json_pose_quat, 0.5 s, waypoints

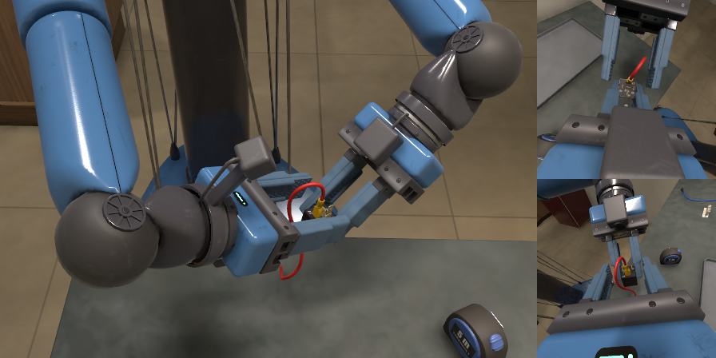R 553 24 204, -30 84 -46, 94 34 0, 54. L 549 38 174, 28 -76 -58, -94 -35 0, 27. Camera 886 -101 668, -62 15 -77, 22 98 1
{"right": {"position": [0.553, 0.024, 0.204], "rotation": [0.427, -0.491, -0.698, -0.300], "gripper": 0.054}, "left": {"position": [0.549, 0.038, 0.174], "rotation": [0.260, 0.730, -0.510, 0.374], "gripper": 0.027}}

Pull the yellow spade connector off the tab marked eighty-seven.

{"right": {"position": [0.554, 0.024, 0.204], "gripper": 0.000}, "left": {"gripper": 0.000}}
